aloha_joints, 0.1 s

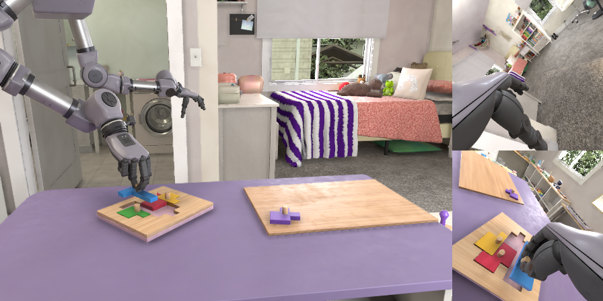R joints -55 10 109 -40 -50 98, 98 -395 80, -1 0 -100, 43 -90 0, 6, tips 15 36 124, 21 58 125, 5 58 125, -12 43 56, -28 40 51. L joints 4 2 79 -28 -35 21, 548 343 127, 22 27 -94, -96 -12 -26, 96, tips 15 12 123, 26 -105 124, 5 -106 125, -16 -106 122, -40 -102 103. Torso joints 621. Base. Camera -92 -1273 413, 44 86 -27, 89 -45 -1
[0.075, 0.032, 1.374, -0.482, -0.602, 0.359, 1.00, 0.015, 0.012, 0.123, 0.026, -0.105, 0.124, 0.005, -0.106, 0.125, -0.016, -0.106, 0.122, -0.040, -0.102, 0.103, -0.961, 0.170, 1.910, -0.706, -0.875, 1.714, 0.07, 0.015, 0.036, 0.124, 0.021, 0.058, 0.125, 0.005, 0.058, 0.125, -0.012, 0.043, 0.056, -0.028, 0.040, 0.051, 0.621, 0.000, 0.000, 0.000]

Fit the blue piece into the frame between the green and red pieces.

[0.073, 0.034, 1.375, -0.479, -0.601, 0.359, 1.00, 0.015, 0.012, 0.123, 0.026, -0.105, 0.124, 0.005, -0.106, 0.125, -0.016, -0.106, 0.122, -0.040, -0.102, 0.103, -0.960, 0.166, 1.910, -0.706, -0.875, 1.710, 0.00, 0.017, 0.048, 0.120, 0.021, 0.052, 0.123, 0.005, 0.054, 0.122, -0.012, 0.043, 0.056, -0.027, 0.040, 0.051, 0.621, 0.000, -0.002, 0.002]
